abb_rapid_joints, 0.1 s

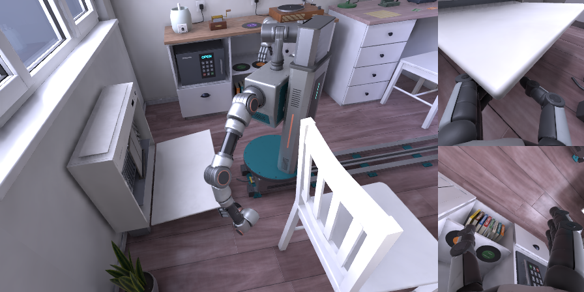R joints 13 106 1 124 111 -93 -57, 404 -517 671, 0 0 -100, 0 100 0, 126, tips 0 -75 145, 23 74 147, 0 74 147, -23 74 147. L joints -14 61 -103 66 -87 -92 -96, 78 497 178, 91 -6 -41, -6 -100 1, 30, tips 0 25 145, 23 -23 147, 0 -23 147, -23 -23 147. Torso joints 247. Base. Camera -482 1072 1376, 51 -54 -67, -77 -63 -8
T_ROB_R: MoveAbsJ [13.3,106.2,1.2,124.2,111.4,-93.1,-57.0], vmax, fine, tool0;
T_ROB_R: g_MoveTo 126.1;
T_ROB_R: Set_thumb [0.0,-75.3,145.1];
T_ROB_R: Set_index [23.0,73.6,146.7];
T_ROB_R: Set_middle [0.0,73.6,146.7];
T_ROB_R: Set_ring [-23.0,73.6,146.7];
T_ROB_L: MoveAbsJ [-14.3,60.9,-103.4,66.4,-87.2,-92.2,-96.0], vmax, fine, tool0;
T_ROB_L: g_MoveTo 30.0;
T_ROB_L: Set_thumb [0.0,24.9,144.7];
T_ROB_L: Set_index [23.0,-23.4,146.7];
T_ROB_L: Set_middle [0.0,-22.8,146.8];
T_ROB_L: Set_ring [-23.0,-22.8,146.6];
Set_torso [247.3];
Set_base [0.0,0.0,0.0];

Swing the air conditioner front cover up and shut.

T_ROB_R: MoveAbsJ [13.3,106.3,1.3,124.1,111.5,-93.2,-57.2], vmax, fine, tool0;
T_ROB_L: MoveAbsJ [-13.2,67.7,-105.4,76.7,-87.6,-94.1,-99.8], vmax, fine, tool0;
T_ROB_L: g_MoveTo 30.1;
T_ROB_L: Set_thumb [0.0,25.0,144.7];
T_ROB_L: Set_index [23.0,-23.5,146.6];
T_ROB_L: Set_middle [0.0,-23.4,146.8];
T_ROB_L: Set_ring [-23.0,-23.3,146.5];
Set_torso [246.0];
Set_base [0.1,0.1,0.0];
